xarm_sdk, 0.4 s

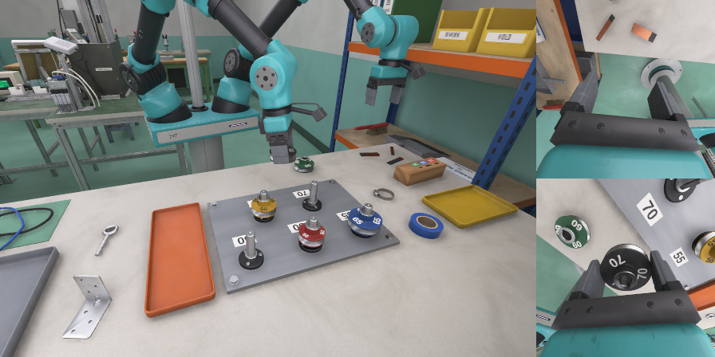R 692 30 97, 11 13 -98, 76 -65 0, 69. L 642 430 170, 1 0 -100, -26 -97 0, 78. Camera 1194 -289 380, -75 41 -52, 48 88 0
right.set_servo_cartesian([692.2, 30.3, 97.0, -179.9, -10.0, 49.4])
right.set_gripper_position(627)
left.set_servo_cartesian([642.4, 430.2, 170.4, -179.8, -0.8, -14.8])
left.set_gripper_position(708)

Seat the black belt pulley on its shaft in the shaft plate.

right.set_servo_cartesian([747.0, 31.3, 115.0, -180.2, -9.8, 23.4])
right.set_gripper_position(542)
left.set_servo_cartesian([642.6, 430.3, 170.3, -179.8, -0.8, -14.8])
